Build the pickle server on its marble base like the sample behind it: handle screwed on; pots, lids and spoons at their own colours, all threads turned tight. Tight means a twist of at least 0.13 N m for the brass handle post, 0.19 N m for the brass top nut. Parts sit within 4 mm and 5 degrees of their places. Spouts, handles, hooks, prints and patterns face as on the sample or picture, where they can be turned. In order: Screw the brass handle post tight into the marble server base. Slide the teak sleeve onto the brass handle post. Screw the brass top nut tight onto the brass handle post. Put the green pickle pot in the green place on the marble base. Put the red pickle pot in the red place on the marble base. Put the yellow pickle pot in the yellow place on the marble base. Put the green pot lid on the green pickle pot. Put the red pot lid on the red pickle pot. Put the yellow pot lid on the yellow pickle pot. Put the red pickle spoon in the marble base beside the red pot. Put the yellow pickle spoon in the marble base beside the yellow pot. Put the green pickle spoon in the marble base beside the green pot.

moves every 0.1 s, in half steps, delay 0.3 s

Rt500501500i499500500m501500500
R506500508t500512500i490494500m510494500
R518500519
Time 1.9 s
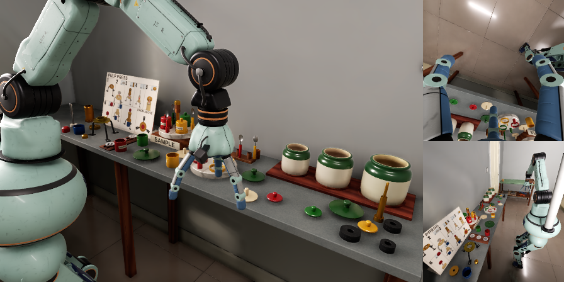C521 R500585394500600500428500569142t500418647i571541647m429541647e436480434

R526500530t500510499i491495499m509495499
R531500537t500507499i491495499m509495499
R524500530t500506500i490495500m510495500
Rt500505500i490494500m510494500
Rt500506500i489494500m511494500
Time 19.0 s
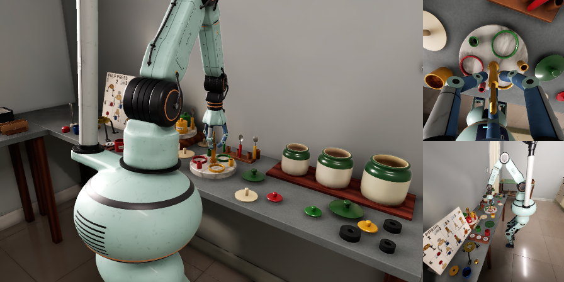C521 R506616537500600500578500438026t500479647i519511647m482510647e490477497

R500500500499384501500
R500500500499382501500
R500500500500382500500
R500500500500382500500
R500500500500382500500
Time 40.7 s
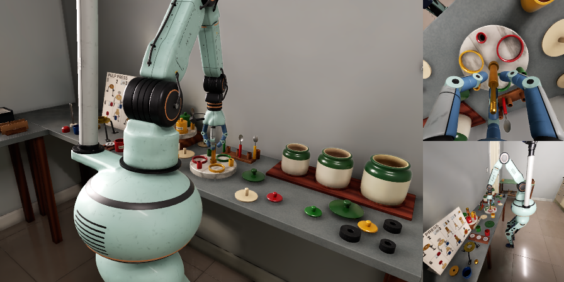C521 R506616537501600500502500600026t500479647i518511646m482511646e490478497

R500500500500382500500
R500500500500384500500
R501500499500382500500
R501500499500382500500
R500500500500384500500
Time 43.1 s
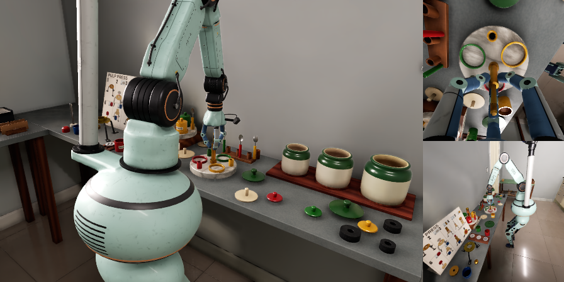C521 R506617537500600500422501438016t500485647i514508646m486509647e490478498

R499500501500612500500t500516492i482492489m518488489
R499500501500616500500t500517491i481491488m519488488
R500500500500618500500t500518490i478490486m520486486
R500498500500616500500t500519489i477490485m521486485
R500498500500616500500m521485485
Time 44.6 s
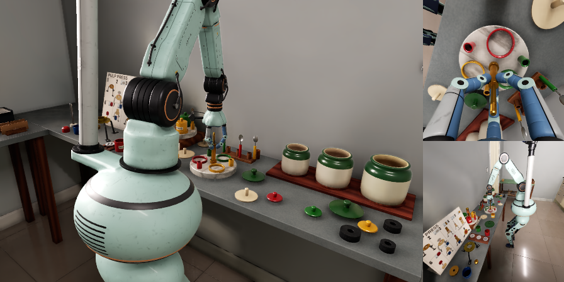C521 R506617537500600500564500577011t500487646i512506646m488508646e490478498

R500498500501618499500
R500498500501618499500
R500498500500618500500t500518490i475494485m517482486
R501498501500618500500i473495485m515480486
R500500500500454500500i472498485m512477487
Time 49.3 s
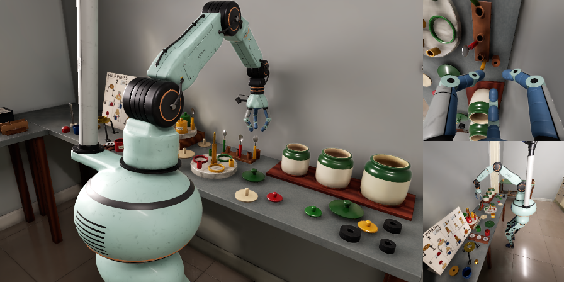C521 R553607565505600494589498546038t500473646i523513646m477513646e508498508

R509538505
R509552503
R507554498499500499500
R504556496
R503558497500498500500
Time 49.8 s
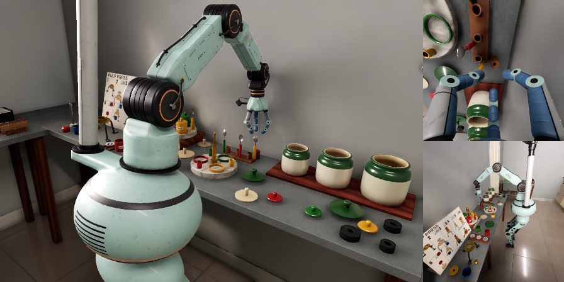C521 R554611565505600494589498546038t500473646i523513646m477513646e509501509

R503556497
R503552497
R503542497
R501528499
R501516499
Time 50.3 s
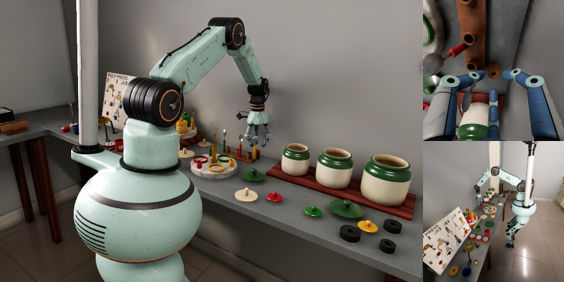C521 R556626565505600494588498547038t500473646i523513646m477513646e513510513

R500508500
R500504500
hold
hold
Rt500505500i496498500m504498500
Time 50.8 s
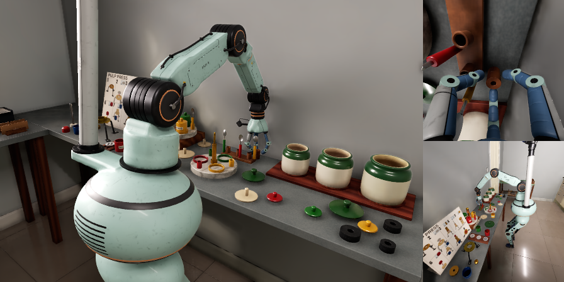C521 R556633564505600494588498547038t500473646i523513646m477513646e514515515

R500502500
Rt500505500i496498500m504498500
Rt500505500i496498500m504498500
Rt500505500i496498500m504498500
Rt500505500i496498500m504497500
Rt500502499i497498499m503498499
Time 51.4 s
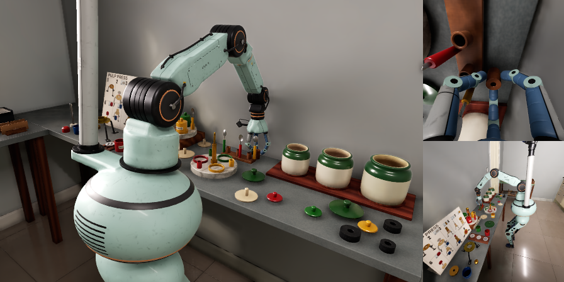C521 R556634564505600494588498547029t500478646i520511647m480512646e514515515

R500498500t500506496i491494495m509494495
R499482501t500511494i485491491m515491491
R499460501t500513494i484491491m516491491
R497436503
R496418504
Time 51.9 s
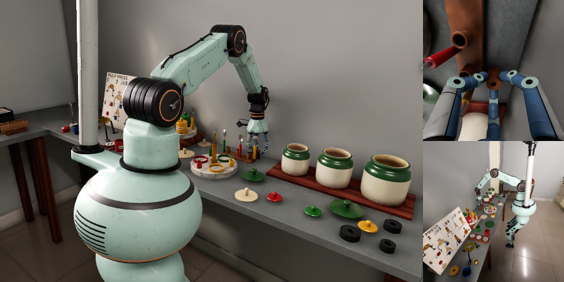C521 R556634564505600494588498547024t500481646i517510647m482510647e514515515

R493396504
R492384506499502501500
R492382506499510501500
R486390503500520500500
R466412487500526500500
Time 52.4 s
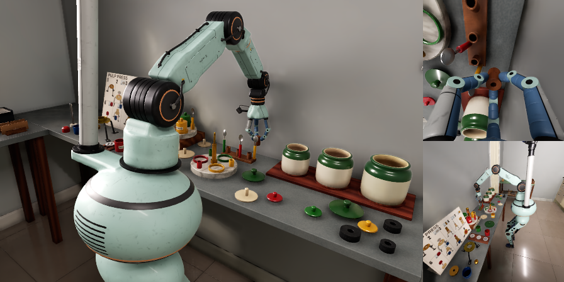C521 R555615565506600494588498547022t500482646i517510646m483510646e510503510

R441436469499528501500
R416460452497532500500
R402482438497534500500
R395496434500536500500
R393500433500536500500
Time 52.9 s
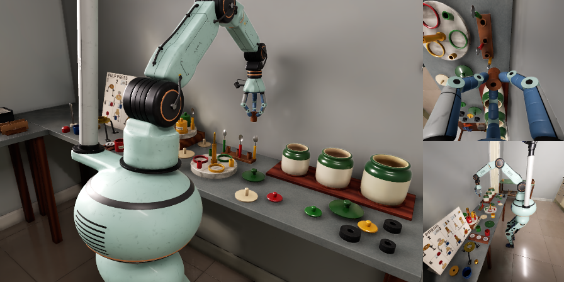C521 R547588563504600493595498530022t500482646i517510646m483510646e502487502

R405502438499532501500
R415504445499530501500
R429508455499524501500i486490492
R447512466500518503500
R467516480
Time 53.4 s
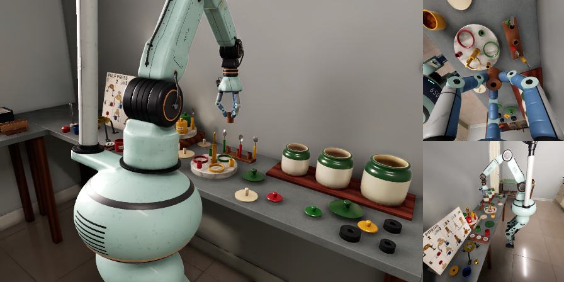C521 R520586545502600492600497498022t500482646i517510646m483510646e488471488

R483518489499502501500
R493514496
R499508499
hold
hold
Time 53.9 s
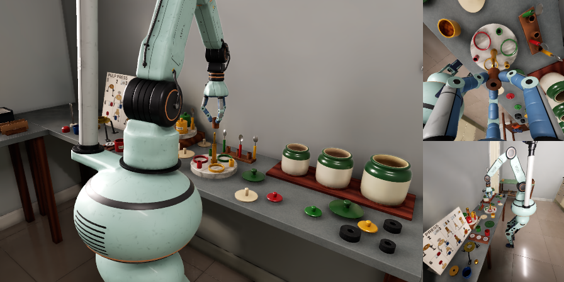C521 R507590537501600492599498485022t500482646i517509646m483510646e483467484

hold
R499502501
R497506503
R499510501
R500514500
R500520500
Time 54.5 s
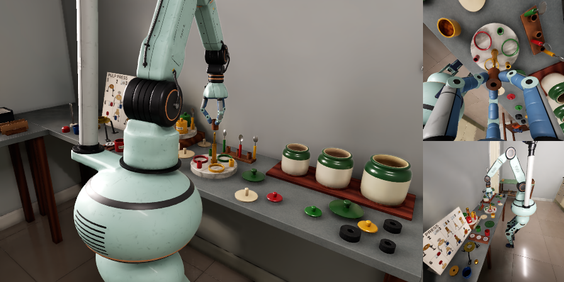C521 R507591537500600491599498485022t500482646i517509646m483510646e483468484

R500526500
R500528500
R500528500
R500528500
R500528500
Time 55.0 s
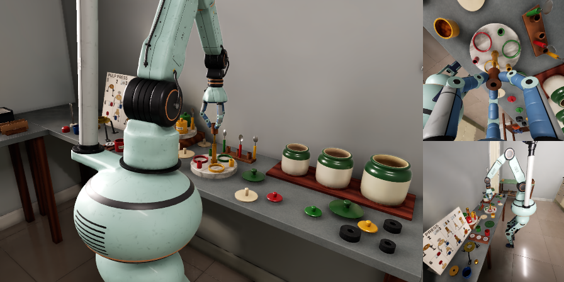C521 R506596537500600491599498485022t500482646i517509646m483510646e485470488

R500528500
R500528500
R500520500
R500512500
R500504500
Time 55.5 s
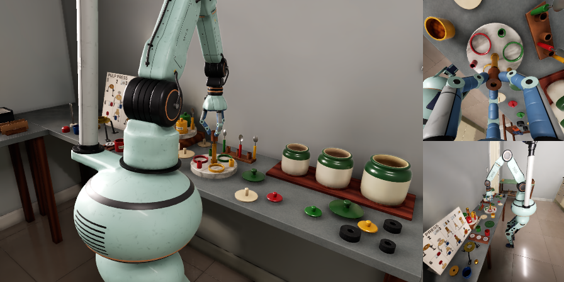C521 R506604537500600491599498485022t500482646i517509646m483510646e487474493

R500502500
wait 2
R500500500t500506498i492496497m508496497
R500498500t500501500i499500500m501500500
Rt500498500i502501500m498501500
R500496500t500496500i503502500m497502500
R500486500t500491500i507504500m493504500
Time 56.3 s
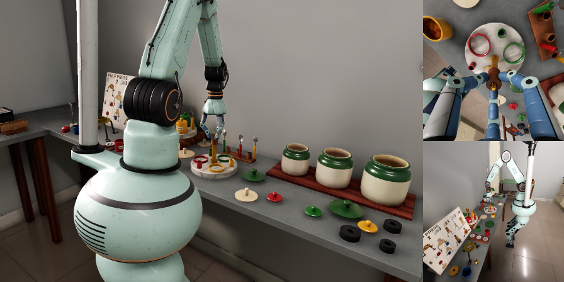C521 R506606537500600491599498485022t500482646i517509646m483510646e487474494

R500476500t500492500i507504500
R500460500i504503500
R499448501
R500446500
R500454500
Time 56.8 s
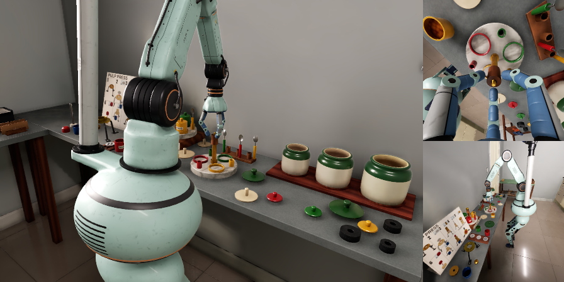C521 R506603537500600491599498485038t500473647i523513646m477514647e486473492

R500474500
hold
hold
hold
hold
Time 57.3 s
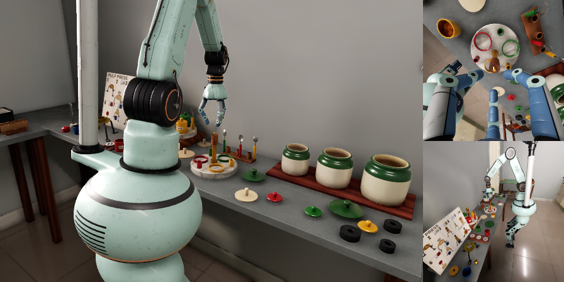C521 R506591537500600492599498485042t500471646i525514646m475515647e483468485

B500501500
B500505500
B500510500
B500516500
B499521499
B499525499
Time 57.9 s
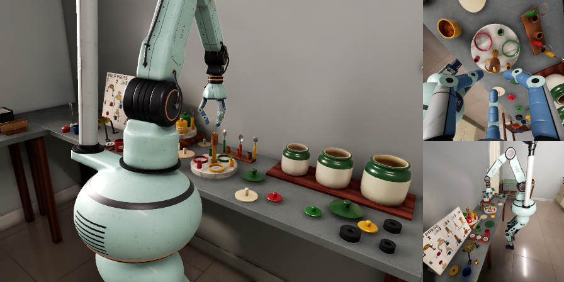C521 R506591538500600492599499485042t500471646i525515646m475515647e482468486

B499528500
B499531500
B499534499
B500535499
B500536499
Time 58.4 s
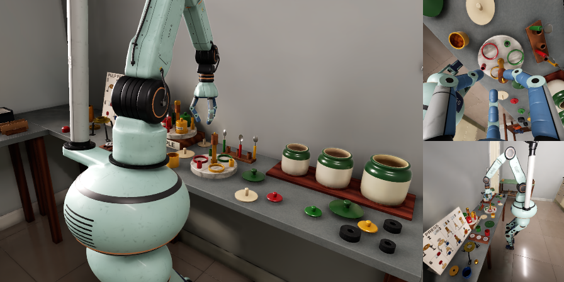C521 R496591544500600491599498485042t500471646i525515646m475515647e473468492

B499536500
B499535500
B499533499
B499531499
B499528500
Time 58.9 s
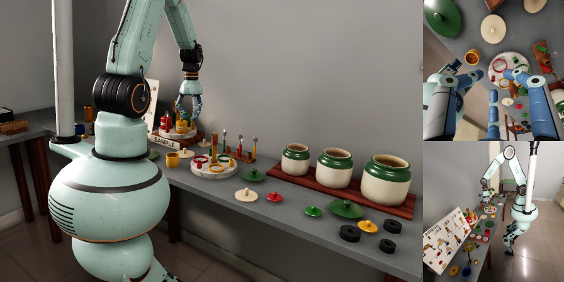C521 R481591556500600491599498484042t500471646i525515646m475515647e457468503

B499524500
B500519499
B500514499
B500509500
hold
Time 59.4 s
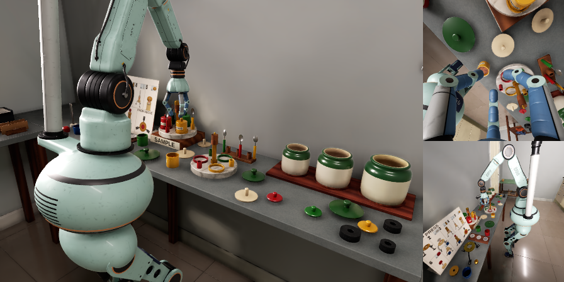C521 R466591565500600491599498484042t500471646i525514646m475515647e443468514

hold
hold
hold
hold
R480502509500486500500
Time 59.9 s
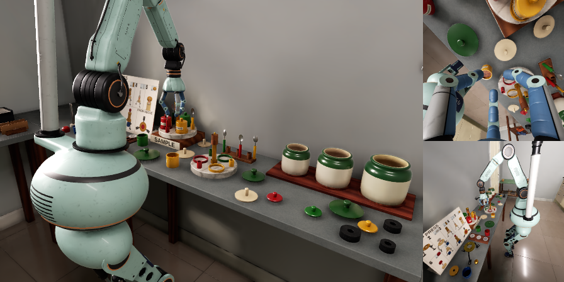C521 R464591567500600491599498484042t500471646i525515646m475515647e441468515

R459506517500470500500
R433510528500454500500
R411514537500440500500
R397516543499428501500
R387516547499420501500
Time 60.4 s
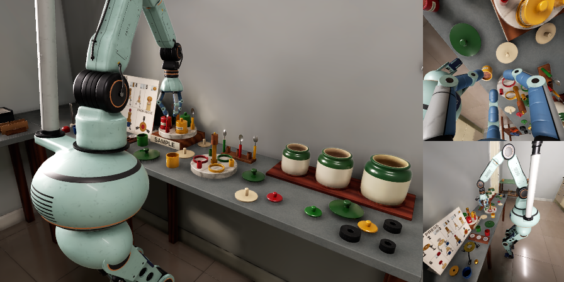C521 R460592569501600491600498495042t500471646i525515646m475515647e439468516

R383516549500418500500
R384518547500418500500
R384518547500418500500
R383518549500418500500
R383518549499418501500
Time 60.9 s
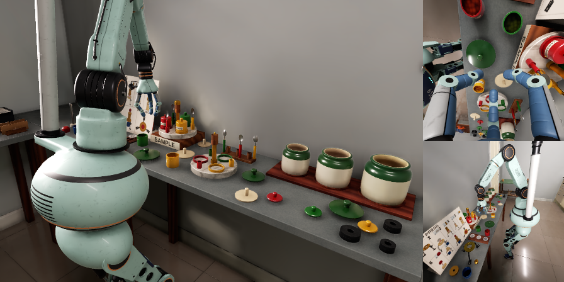C521 R432596581508599493581498559042t500471646i525515646m475515647e428471524

R385518546500420503500
R384518547501418501500
R384516547501418501500
R385516549500420500500
R385518549501420501500
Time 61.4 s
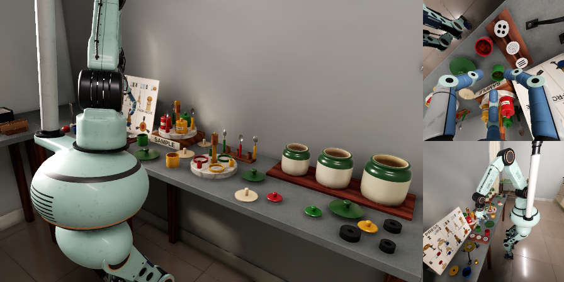C521 R399601594511599500515499599042t500471646i525515646m475515647e413478535

R387518547501418501500
R388518546501420501500
R390526547501420501500
R397540548501424501500
R421558541501452501500
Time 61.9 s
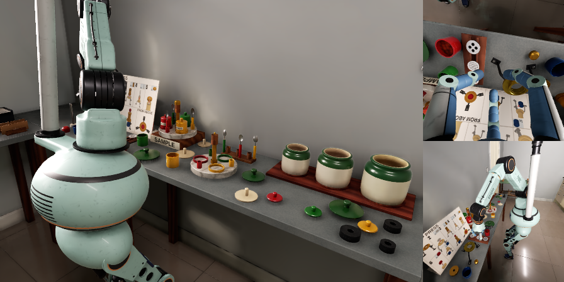C521 R367606607508599508441499581042t500471646i525515646m475515647e396490542

R449570531501482501500
R474570522
R489564514
R500546508
R502530504
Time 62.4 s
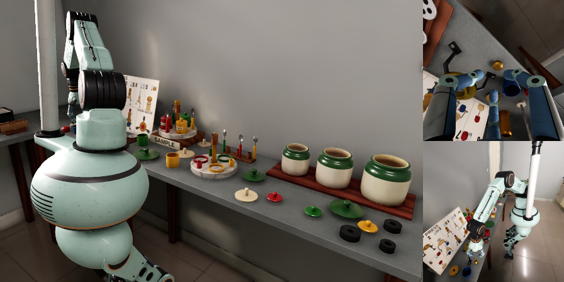C521 R343618618504599511408499540042t500471646i525515646m475515647e382509550

R501518501
R501508501
hold
hold
hold
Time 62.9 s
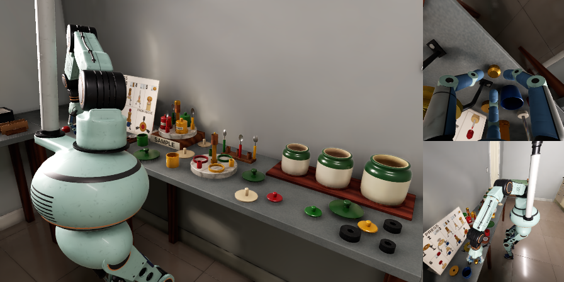C521 R341630620503599511408498540042t500471646i525515646m475515647e380519553

R500518503
R499536507
R500538506
R500528503
R500518500
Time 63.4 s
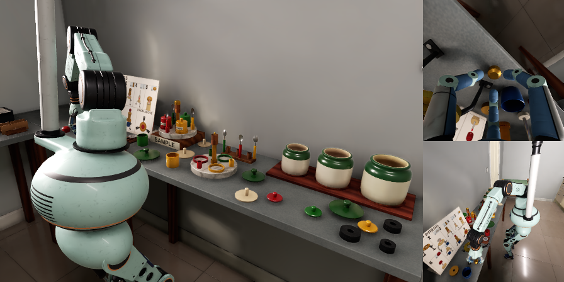C521 R342633620503599511408498540042t500471646i525515646m475515647e380520554

R500510500
hold
R500502500
hold
hold
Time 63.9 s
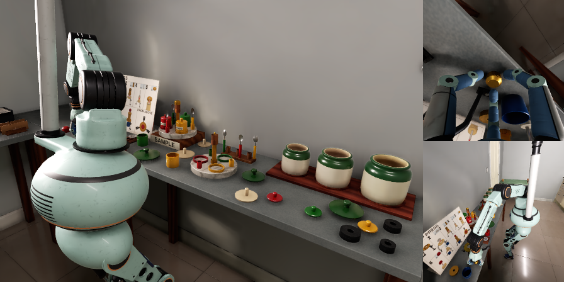C521 R341639621503599512408498540042t500471646i525515646m475515647e379525555

Rt500505500i496497500m504497500
R500502500
Rt500505500m504497500
Rt500505500i496498500m505497500
Rt500505500i496498500m505498500
Rt500505500i496498500m505498500
Rt500501500i499500500m502499499
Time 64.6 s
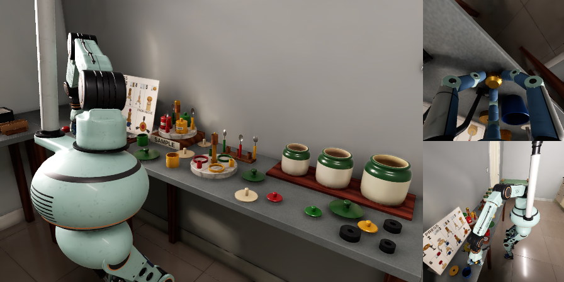C521 R341639621503599512408498540032t500477646i521512646m479512647e379526555

R500498500t500505497i492495496m508495495
R500482497t500511494i485491492m515491491
R498458493t500515492i481489489m519489489
R497432489t500514493i482490490
R501414482m518490491
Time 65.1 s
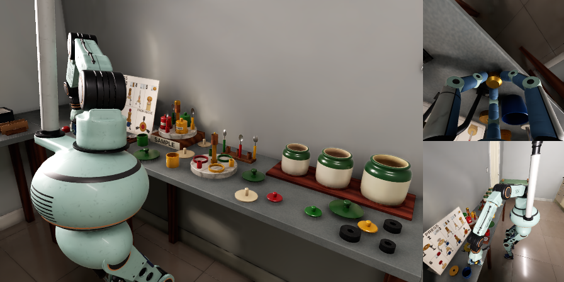C521 R341639621503599511408498540026t500480647i519511647m482511647e379526555

R520404472t500513494
R546402466500498500500
R578416461500494500500
R606444457497494500500
R620466457497494500500
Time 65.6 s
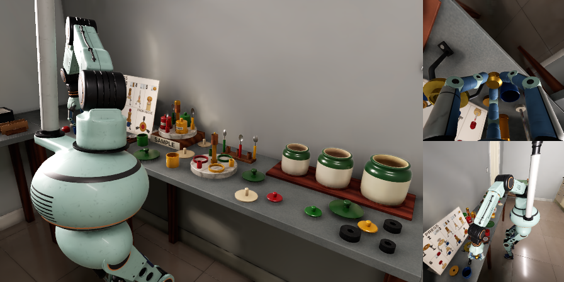C521 R344617616503599512408498540024t500481645i518511646m483510646e385503548

R625480458499494499500
R627484458499494499500
R627486458499494499500
R625488458499494499500
R625488458499494499500
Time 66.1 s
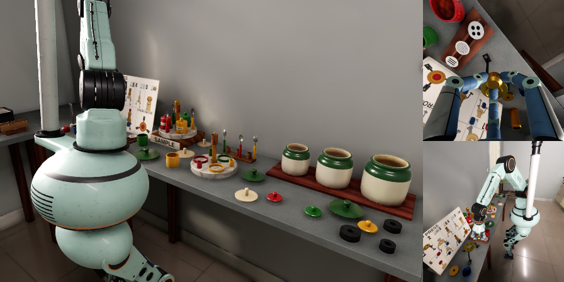C521 R370606606502599512406497535024t500481645i518511646m483510646e400486540

R623486454499494499500
R623486451499494499500
R623488448499494499500
R621488447499494499500
R619486444500494497500
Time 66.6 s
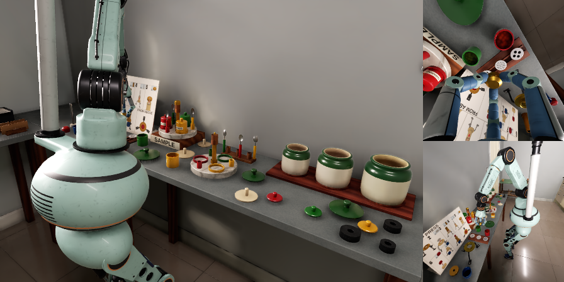C521 R405602594501599512404497529024t500481646i518511646m483510646e419475531

R616486441500494497500
R616488438499494499500
R617488437499494499500
R613488436499496499500
R611486431499496499500i483489490
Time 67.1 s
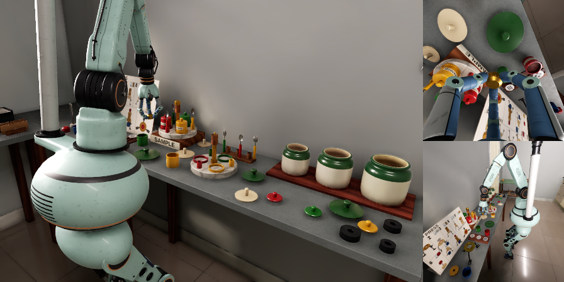C521 R441598577500599512403498523024t500481645i518511646m483510646e435467515

R611486429499494499500
R611488429499494499500
R611490429499494499500
R611490431499494499500
R603494435499494499500
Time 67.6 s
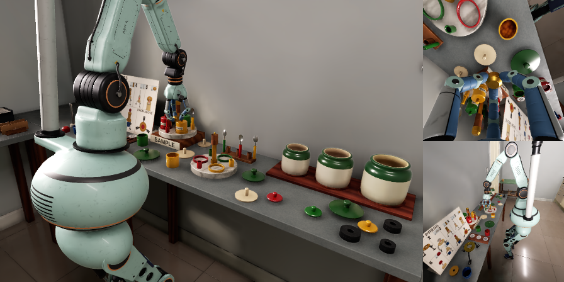C521 R469595561500599512402497518023t500481646i518510646m483510646e442465507

R592498441
R576502451499498499500
R560506463
R540514478
R521516489
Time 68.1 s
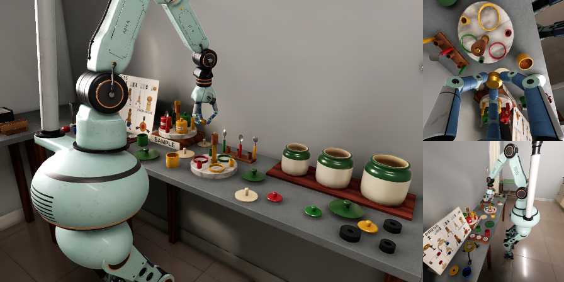C521 R497593542499599512401497513023t500481646i518510646m483510646e451466502

R507512496
R503506500
hold
hold
hold
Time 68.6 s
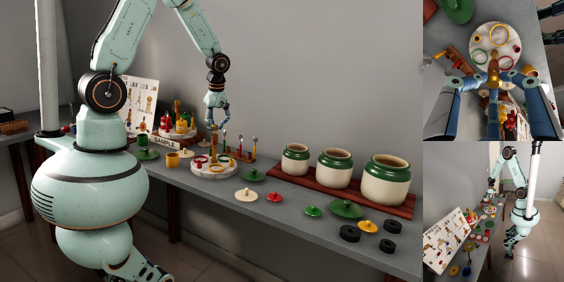C521 R507596537499599512401498513023t500481646i518510646m483510646e457468502

hold
R501500501
R504504501
R503506500
R500508500
R500508500
R500508500
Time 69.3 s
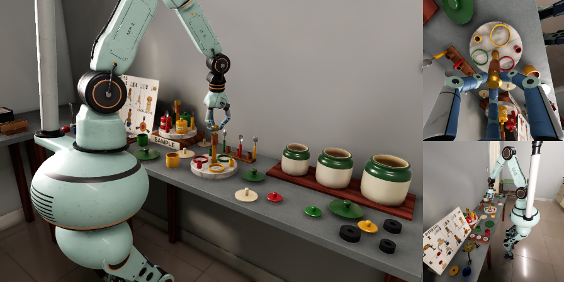C521 R507597537499599512401498513023t500481646i518510646m483510646e458469502

R500508500
R500510500
R500510500
R500500500
hold
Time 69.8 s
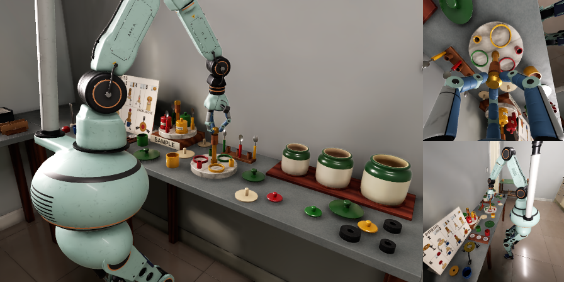C521 R507599537499599512401498513023t500481646i518510646m483510646e459470503

hold
Rm518489490
hold
hold
hold
R500498500500550500500
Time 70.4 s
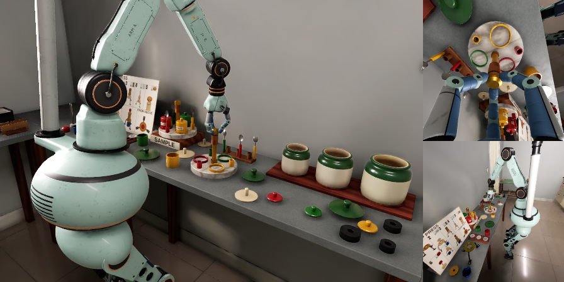C521 R507600537499599512401498513024t500481645i518510646m483510646e460470503

R500500500500598500500
R500500500501616499500
R500500500500616500500
R500500503500616500500
R500500503499616499500
